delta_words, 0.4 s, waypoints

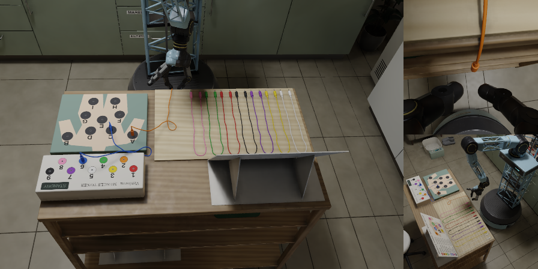R -53 1213 1196, -9 90 -42, -99 -6 10, 19, tips 0 -22 176, 30 116 164, 0 20 178, -30 114 165. Base. Camera 1970, 5 80 60, 100 -6 0

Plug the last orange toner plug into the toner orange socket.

R right 1 up 17 near 18 open 1t500500500i500507494m500500500r500511492 B500500500
